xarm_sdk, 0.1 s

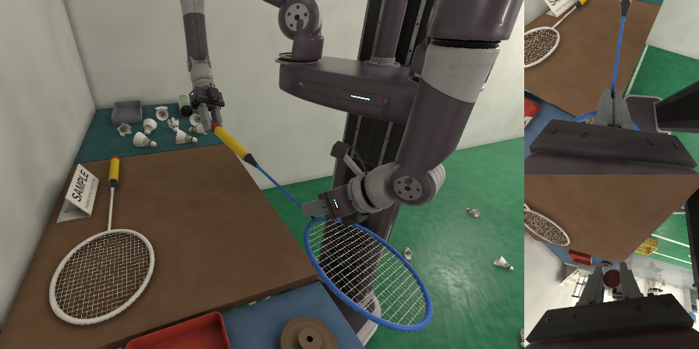R 279 -316 196, 26 67 -70, -94 2 -33, 30. L 304 87 140, 6 -75 -66, -99 4 -14, 6. Base. Camera 691 355 490, -58 -64 -50, -74 67 2
right.set_servo_cartesian([278.7, -315.9, 196.3, -154.7, 39.5, -74.5])
right.set_gripper_position(270)
left.set_servo_cartesian([303.8, 87.5, 140.0, -167.9, -47.8, -101.5])
left.set_gripper_position(52)
base.move(0.0, 0.0, 0.0)

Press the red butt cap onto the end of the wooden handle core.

right.set_servo_cartesian([278.8, -309.7, 196.5, -154.7, 39.2, -74.6])
right.set_gripper_position(180)
left.set_servo_cartesian([303.6, 87.9, 141.0, -167.7, -47.8, -101.6])
left.set_gripper_position(4)
base.move(0.1, 0.0, 0.0)
